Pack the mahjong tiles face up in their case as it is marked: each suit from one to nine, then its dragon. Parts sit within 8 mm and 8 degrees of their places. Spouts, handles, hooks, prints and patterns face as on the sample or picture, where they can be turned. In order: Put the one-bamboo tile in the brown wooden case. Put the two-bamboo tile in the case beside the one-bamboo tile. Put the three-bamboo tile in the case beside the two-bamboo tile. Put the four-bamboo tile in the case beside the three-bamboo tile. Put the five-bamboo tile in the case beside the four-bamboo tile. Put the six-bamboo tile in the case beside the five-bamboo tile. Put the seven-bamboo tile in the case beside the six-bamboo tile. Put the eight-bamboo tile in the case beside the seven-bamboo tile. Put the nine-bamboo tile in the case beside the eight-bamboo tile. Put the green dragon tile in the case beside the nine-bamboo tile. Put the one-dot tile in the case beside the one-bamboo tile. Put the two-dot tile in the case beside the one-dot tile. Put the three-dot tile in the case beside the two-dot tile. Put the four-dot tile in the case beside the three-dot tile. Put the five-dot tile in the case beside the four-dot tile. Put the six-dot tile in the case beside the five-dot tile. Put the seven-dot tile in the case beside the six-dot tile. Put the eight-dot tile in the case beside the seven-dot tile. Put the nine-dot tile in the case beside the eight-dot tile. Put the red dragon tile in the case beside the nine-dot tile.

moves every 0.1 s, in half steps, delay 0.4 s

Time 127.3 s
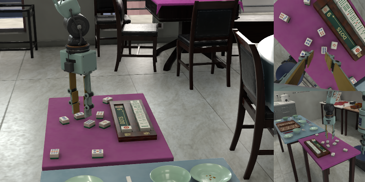C519 R442660663502600500576499434055e388471646

R491512504501508503500
hold
R500502500
hold
hold
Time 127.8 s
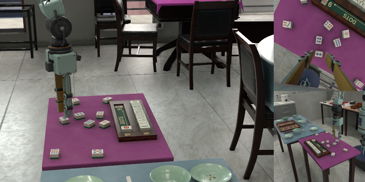C519 R426663671501600500551499414055e384469654

R500510500
R500522500
R500526500
R500520500500500500460
R500510500500500500460
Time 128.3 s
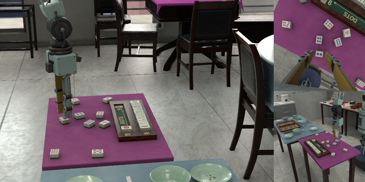C519 R426664671500600500551500414055e385470654

R500506500500500500460
R500502500500500500460
R500502500500500500490
R500502500500500500490
R500502500500500500490
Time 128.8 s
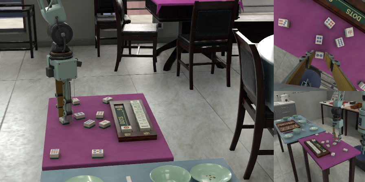C519 R426669671500600500551500414043e387474655

hold
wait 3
R500490500
R500476500
R504458498500496500500
R512452496500490500500
